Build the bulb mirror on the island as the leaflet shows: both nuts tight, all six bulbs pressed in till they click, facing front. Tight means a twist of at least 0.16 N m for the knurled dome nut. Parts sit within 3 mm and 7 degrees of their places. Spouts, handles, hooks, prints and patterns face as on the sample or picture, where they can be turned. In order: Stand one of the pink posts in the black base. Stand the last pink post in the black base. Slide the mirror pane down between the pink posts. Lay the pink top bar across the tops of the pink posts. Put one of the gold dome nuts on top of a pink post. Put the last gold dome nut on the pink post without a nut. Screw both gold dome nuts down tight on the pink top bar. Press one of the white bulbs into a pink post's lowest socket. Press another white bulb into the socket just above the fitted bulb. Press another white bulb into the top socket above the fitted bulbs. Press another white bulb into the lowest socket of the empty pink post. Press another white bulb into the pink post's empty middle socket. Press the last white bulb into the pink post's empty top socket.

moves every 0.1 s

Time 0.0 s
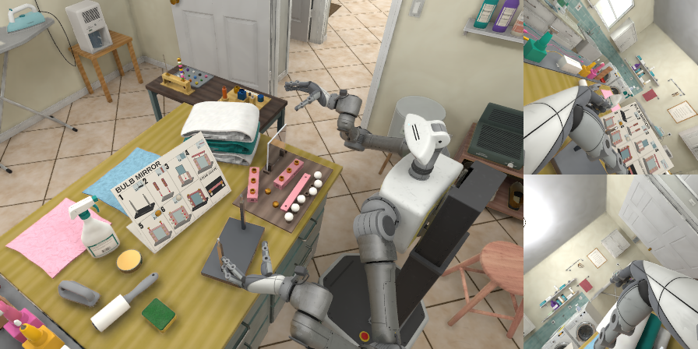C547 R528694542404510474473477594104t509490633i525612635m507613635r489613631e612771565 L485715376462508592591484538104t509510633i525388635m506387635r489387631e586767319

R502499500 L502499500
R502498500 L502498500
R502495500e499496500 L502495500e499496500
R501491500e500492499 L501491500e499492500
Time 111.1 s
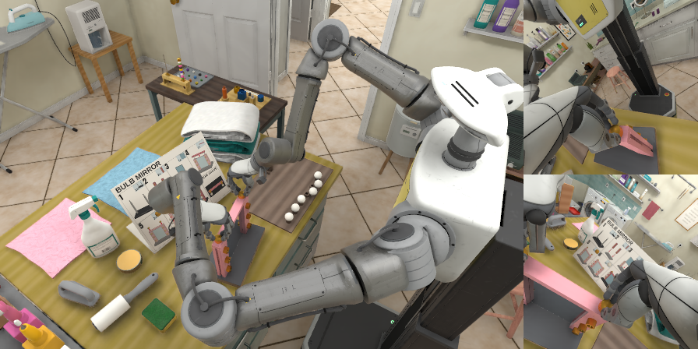C547 R479720439499600498412500547015t516534634i525565635m507566635r489544566e546608479 L463721394500600501401500486016t516466635i526434635m506435636r489457571e474666314

R503496500502537500500t501506498 L502495501499537500500
R502490500502513500500t500506499i500499500m500498499 L502490501499513500500t501494499e496489515
R502490501501483500500t500505499m500497499r500501499 L503490502499483500500t501495499m500501499e500489490
R502494501500458500500t500503500m500499500 L503494501499458500500t500498499i500499500e505493467
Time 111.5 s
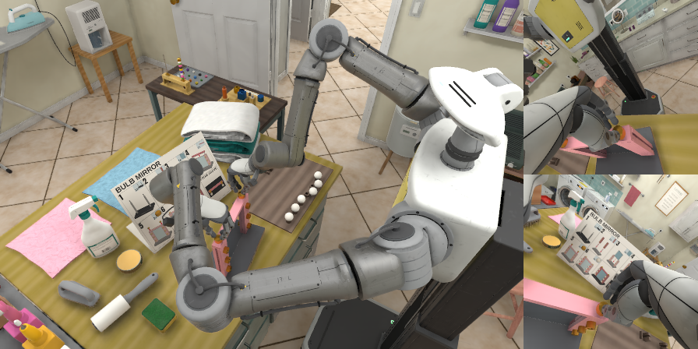C547 R479718439500600500413500550008t517540633i525564635m507563634r489545564e544606473 L463718395500600500401500489010t517461634i526435635m506436635r489457571e472662319

R503498500500445500500t499496501i501501501m500502501r500499506 L503498500500445500500t500502500m500499500e509496455
R503500501500442500500r500499506 L502499499500442500500t499503500
R502500501499442500500r500499506 L500499499501442500500
R502500501499443500500 L500499499501443500500
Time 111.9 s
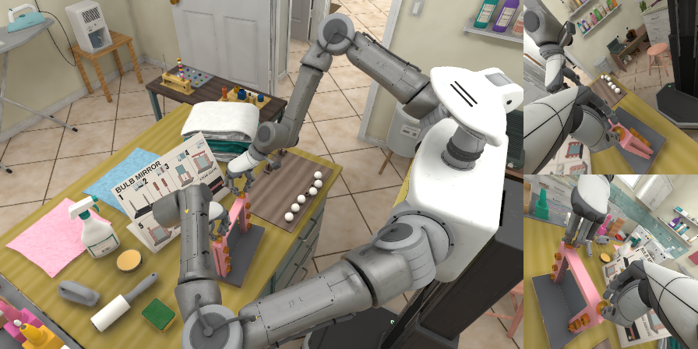C547 R479718438500600501405501470013t516536634i526565636m507565635r489544570e553609490 L463718394500600499441499419013t516464634i526434635m506435635r489457571e478659299

R502499501499453501500 L501499500501453500500
R503499502499475501500 L502498500502475500500
R502500502498492500500
hold
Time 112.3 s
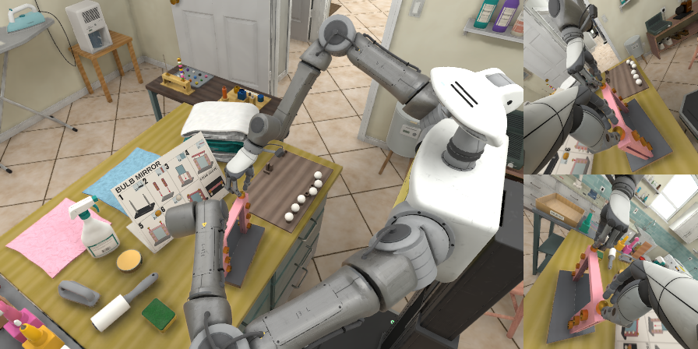C547 R479718439500600500420499441013t516536634i526565636m507565635r489544571e555612494 L463718394501600500469500405013t516464634i526434635m506435635r489457571e482657290

hold
hold
R502499500500497500500 L502499500500497500500
R502499500500480500500 L502499500499480500500
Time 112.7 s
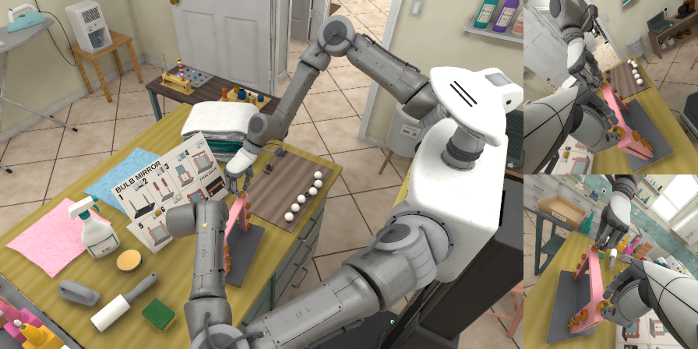C547 R479718439500600499423500437013t516536634i526565636m507565635r489544571e555612494 L463718394501600500474500403013t516464634i526434635m506435635r489457571e482657289

R501499500500462501500 L502500500499462500500e509507485
R501499500500453501500 L502499500500453501500e511522486
R502499500500450500500 L502499500501450501500
R502499500500448500500e477535485 L502499501501448501500
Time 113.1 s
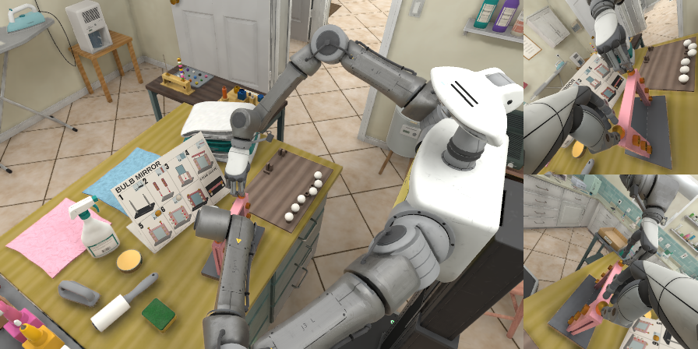C547 R479717438499600499480499402013t516536634i526565636m507565635r489544571e549616490 L463718394501600499541499409013t516464634i526434635m506435635r489457571e486663283

R501500501500446500500e475544482 L502499502500446501500
R501501504501446499500e473545473 L501499502500445501500
R502500502501447499500e471540463 L501498502500446501500
R503504500501462499500 L502503501499461502500e493531536
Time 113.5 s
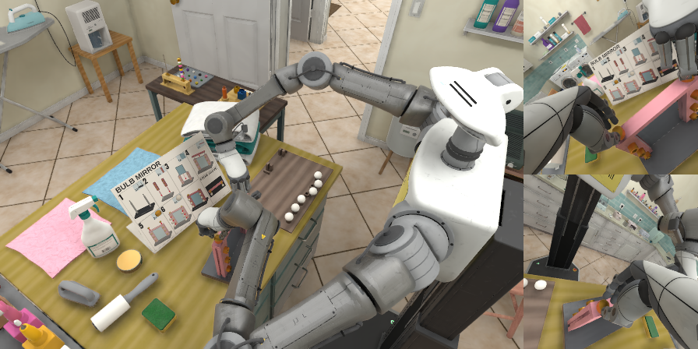C547 R479718439499600499553499415014t516536634i526565636m507566635r489544571e540632480 L463718395502600501592499462013t516464634i526434635m506435635r489457571e484677293

R503509498 L503508500499483502500
R503508498501513499500 L503508500499512501500
R503504500501538500500 L502504500499538501500t500501501
R503502500500553500500i499500500e525480538 L502503500499553500500
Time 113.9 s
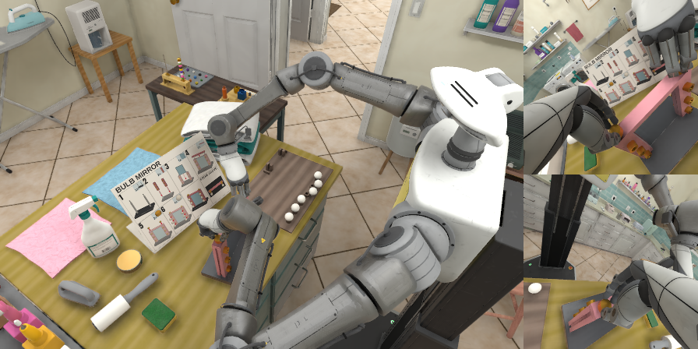C547 R479720438500600501527501404016t516534635i526565636m507566635r489544571e541633482 L463720394500600499578500438015t516465634i526434635m506434635r489457571e485678292

R502501501499557500500 L502502500500558500500m501500500
R502501501499556500500t501503499 L501502500501556499500i500501500m501501500
R502501501499553501500 L501502499501552499500t500499500
R502501500499551501500i500500499 L501502499501550499500
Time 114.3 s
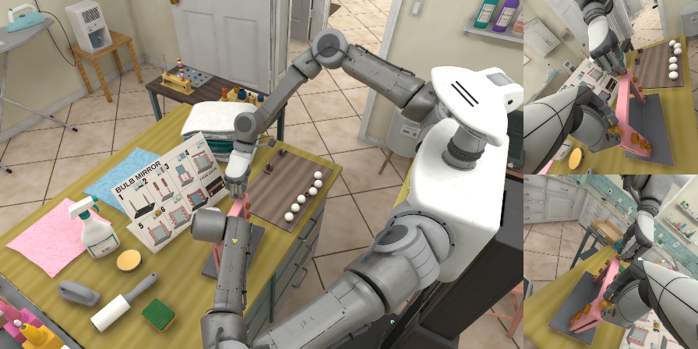C547 R479721439500600500451500413016t516534634i525566636m507566635r489544571e551622495 L463721394499600499511499401016t516466635i526434635m507434635r489457571e486662284

R502500500499551501500t501504500 L500502500500550499500t500498500m500501501
R502500500500551500500 L500501500500550499500
R501500499500553500500 L501501500500553499500t500498499
R500500498500556501500e487479469 L502501500500557499500t501497499
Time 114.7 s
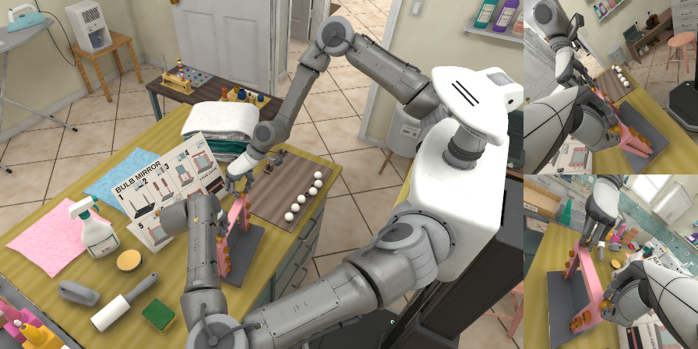C547 R479720438500600499405500470016t516534635i525566635m507566635r489544571e552611490 L463721394499600500441499420016t516466635i526434635m507434636r489457571e480658294

R500500500501558501500t501504499i500499500m501499500e485494474 L502501500500558499500m500501500
R502501501501558500500m500499500 L502501501500558499500
R504501501501558499500t501507498 L502501501499558499500i499501500e486503558
R503499500502553500500 L502499501498553500500t501496499
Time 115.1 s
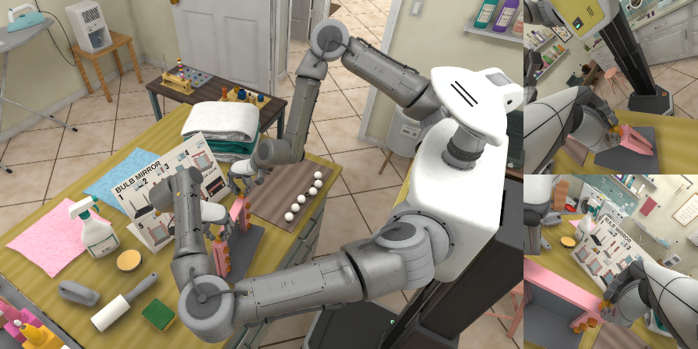C547 R479720439500600498414501550015t516535634i526566635m507566636r489544571e545608477 L463721394500600501401500490016t516466635i525434635m507434635r489457571e473662314

R503494500502533500500t501506499 L502494500499533500500
R502490500502507500500 L502490501499507500500
R502491500501477501500t501505499 L503491501499477500500i500501500e501494487
R503495500501455501500t500499500 L503495501499455500500t500501500i501500500e507499464
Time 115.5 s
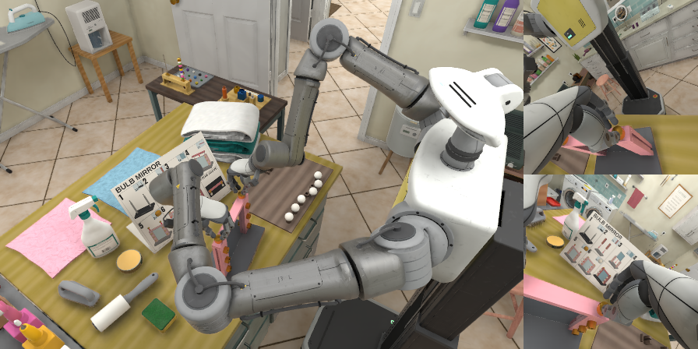C547 R479718438500600500411500546009t517540634i526566635m507565635r489544571e545605473 L463718394500600500401500485011t516462634i525435635m507435636r489457571e472660318

R503498501500445500500t499497501 L503498500500445500500
R502499501500442500500t499496501e522514545 L502499500501443500500
R502500502499442500500 L501499500501442500500
R502500502499443500500 L500499499501443500500
